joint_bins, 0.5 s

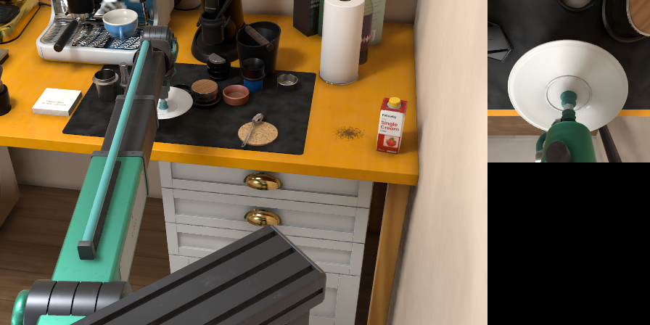R joints 38 91 172 172 0 -91 -6, 702 -504 47, 0 0 -100, -52 -85 0, 0. Torso joints 576. Camera -648 190 1043, 65 -45 -61, -58 -82 -1

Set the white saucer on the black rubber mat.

127 118 128 128 128 138 129 0 128
